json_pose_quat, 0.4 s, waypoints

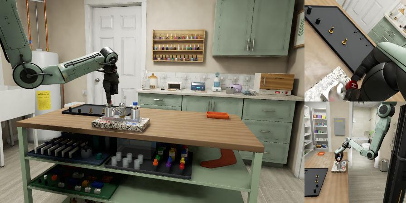R 521 -176 963, 1 -1 -100, 90 43 0, 7, tips 19 38 148, 21 75 150, 8 54 76, -14 51 67. Base. Camera -400 -786 1143, 92 35 -17, 36 -93 2
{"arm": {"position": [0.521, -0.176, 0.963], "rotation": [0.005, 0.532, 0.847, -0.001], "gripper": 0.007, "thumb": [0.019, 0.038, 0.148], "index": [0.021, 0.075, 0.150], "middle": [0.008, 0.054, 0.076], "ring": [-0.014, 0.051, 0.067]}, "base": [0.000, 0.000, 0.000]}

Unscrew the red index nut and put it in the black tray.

{"arm": {"position": [0.521, -0.175, 0.964], "rotation": [0.003, 0.239, 0.971, 0.001], "gripper": 0.000, "thumb": [0.024, 0.071, 0.135], "index": [0.027, 0.043, 0.136], "middle": [0.008, 0.053, 0.076]}}
